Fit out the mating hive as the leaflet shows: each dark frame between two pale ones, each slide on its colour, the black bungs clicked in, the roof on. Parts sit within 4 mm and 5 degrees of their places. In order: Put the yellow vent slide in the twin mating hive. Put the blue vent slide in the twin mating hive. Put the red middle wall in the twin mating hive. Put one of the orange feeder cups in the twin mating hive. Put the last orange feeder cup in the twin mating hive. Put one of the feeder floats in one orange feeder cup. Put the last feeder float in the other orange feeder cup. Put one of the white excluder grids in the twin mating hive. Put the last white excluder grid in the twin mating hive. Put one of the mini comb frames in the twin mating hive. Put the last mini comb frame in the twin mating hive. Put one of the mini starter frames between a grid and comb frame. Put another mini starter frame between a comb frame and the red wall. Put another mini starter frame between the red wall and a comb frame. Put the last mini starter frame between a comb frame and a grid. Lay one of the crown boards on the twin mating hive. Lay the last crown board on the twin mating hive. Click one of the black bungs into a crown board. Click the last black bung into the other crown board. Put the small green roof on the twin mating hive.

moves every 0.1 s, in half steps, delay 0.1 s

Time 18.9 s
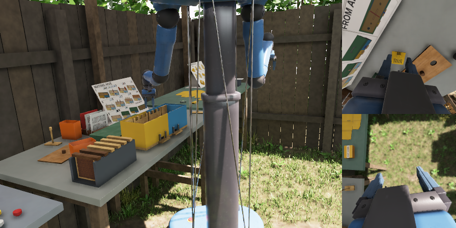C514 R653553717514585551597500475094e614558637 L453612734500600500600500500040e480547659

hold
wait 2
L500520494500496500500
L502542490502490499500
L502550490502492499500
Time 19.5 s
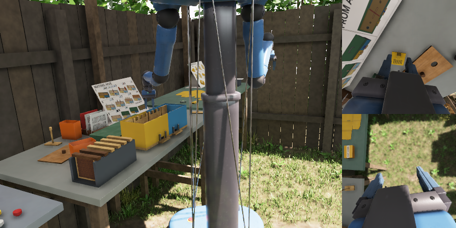C514 R653553717514585551597500475094e614558637 L453615733500600500600500502040e480547659

L502546493501496502500
L500538497
L500526497500498500500
L500512500
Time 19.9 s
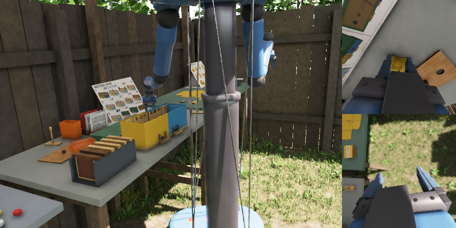C514 R653553717514585551597500475094e614558637 L453624732500600500600500505040e480547658

hold
hold
L500498500500500500460
hold
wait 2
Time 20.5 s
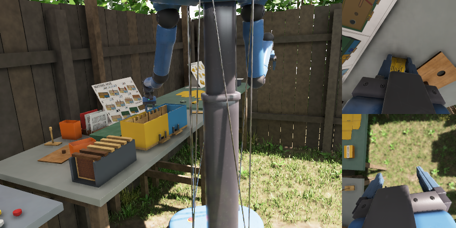C514 R653553717514585551597500475094e614558637 L453625732500600500600500506040e480546659

hold
hold
hold
hold
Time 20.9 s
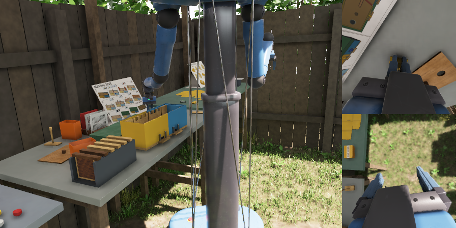C514 R653553717514585551597500475094e614558637 L453625732500600500600500506013e480546659

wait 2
L500484500503498500500
L502468499508496501500
L507462496517490501500
L515458493524486503500
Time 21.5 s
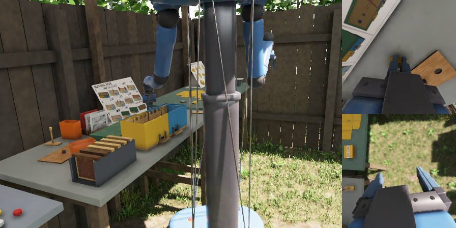C514 R653553717514585551597500475094e614558637 L453621732499600505600500509013e481548656

L522454489528482505500
L530452485531482505500
L534450482529482507500
L537448479529482507500
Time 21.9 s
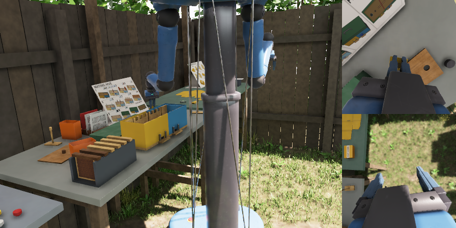C514 R653553717514585551597500475094e614558637 L459611729494596526598500521013e487556641

L540448479531482508500
L540448476529480510500
L542448475527480511500
L542448475527482511500
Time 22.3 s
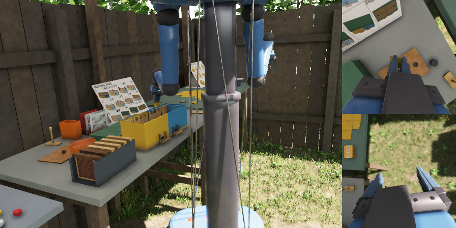C514 R653553717514585551597500475094e614558637 L467599724483588544593500536013e494560623

L541448474529482512500
L539450475527482514500
L538452473526482515500
L536452472526482515500
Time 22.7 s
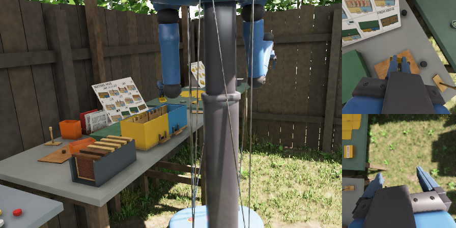C514 R653553717514585551597500475094e614558637 L476587718468575558588500548013e497560607

L535456473527482516500
L531458474525482518500
L528462474523482518500
L524468472523480518500
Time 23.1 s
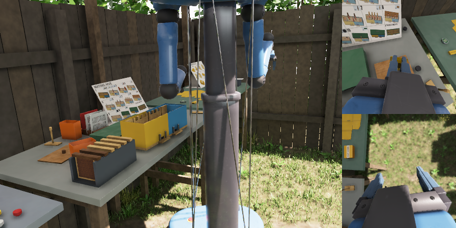C514 R653553717514585551597500475094e614558637 L483578712451557566580500560013e492559598

L521472475522480520500
L516478476521482522500
L512486480517486517500
L507494486513490512500
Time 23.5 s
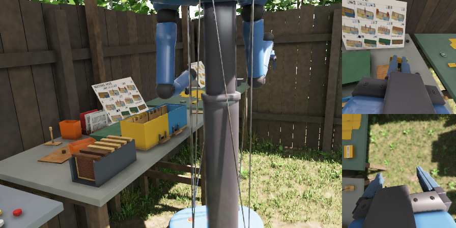C514 R653553717514585551597500475094e614558637 L488572706435538566571500570013e488558598

L502498493
L500500497501498502500
hold
hold
hold
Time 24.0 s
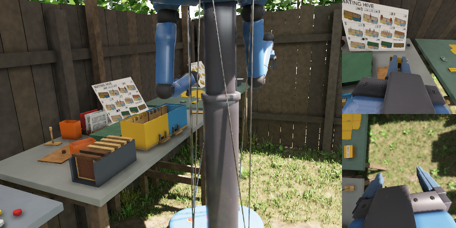C514 R653553717514585551597500475094e614558637 L488572704431532565568500573013e487558599

L500498500 B495500500
B487501500
B477502500
B468502500
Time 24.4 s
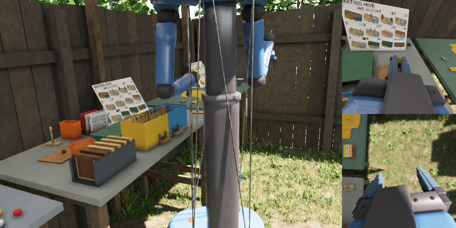C514 R653554715514585551597500475094e614558635 L488572702431533565568500573013e487558596

B460502500
B453503500
B447504500
B442504500
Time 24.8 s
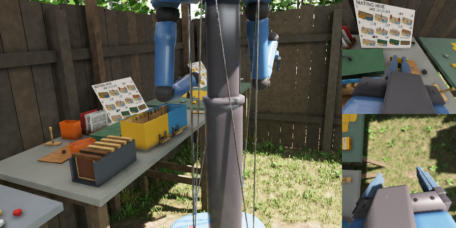C514 R653553695514585551597500475094e614558618 L488572682431532565568500573013e487558580

B438504500
B435504500
B433505500
B432505500
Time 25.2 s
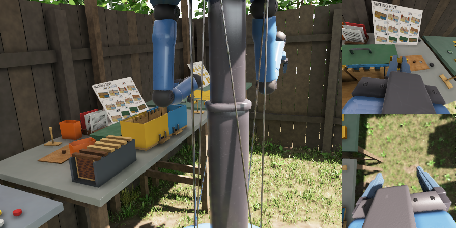C514 R653553667514585551597500475094e614558591 L488572654431533565568500573013e487558552

B433504500
B435504500
B438504500
B442504500
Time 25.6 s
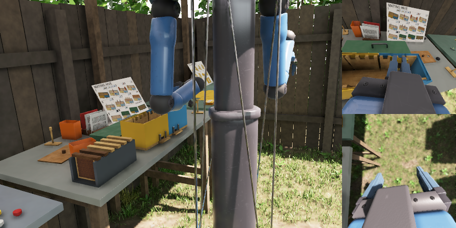C514 R652553637514585551597500475094e614558561 L488571624431532565569500573013e486558522

B447503501
B454503501
B461503500
B469502499
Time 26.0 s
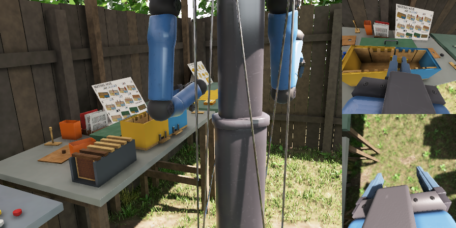C514 R652553614514585552597500475094e614558537 L488571601431532565568500573013e486558498

B477501500
B487501500
hold
hold
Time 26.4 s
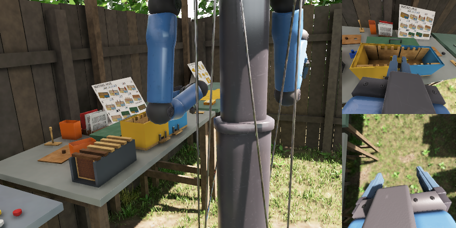C514 R652553605514585552597500475094e614558527 L488571593431532565568500573013e486558488

hold
hold
hold
hold
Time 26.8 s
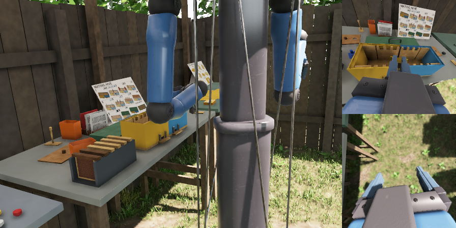C514 R652553607514585551597500475094e614558527 L487572594431533565568500573013e486558488

hold
hold
hold
L501504502
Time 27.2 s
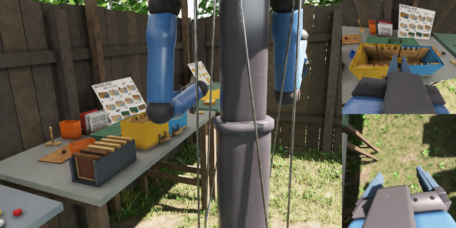C514 R652553606514585551597500475094e614558527 L488572593431532565568500573013e486558488

L503514497505494506500
L506528492512488514500
L514552486515484518500
L517572483517482523500
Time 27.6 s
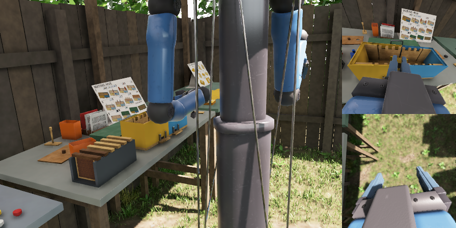C514 R652553606514585551597500475094e614558527 L489576593425524562564500577013e487559490

L501582483515482524500
L483582483514482520500
L477570488510486515500
L481552493505492509500
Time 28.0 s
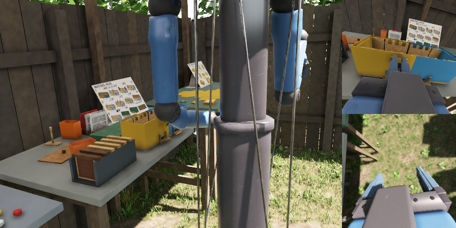C514 R652553607514585551597500475094e614558527 L488594589415503553553500585013e492560499

L489528493
L497510497500498500500
hold
hold
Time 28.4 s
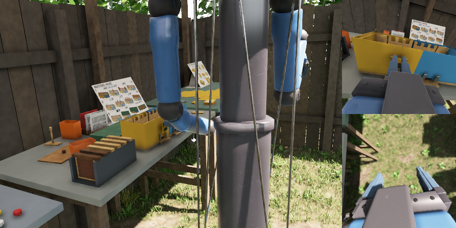C514 R652553606514585551597500475094e614558527 L486599588414500551551500586013e495560502

hold
hold
hold
L486500509
L476502518500502500500
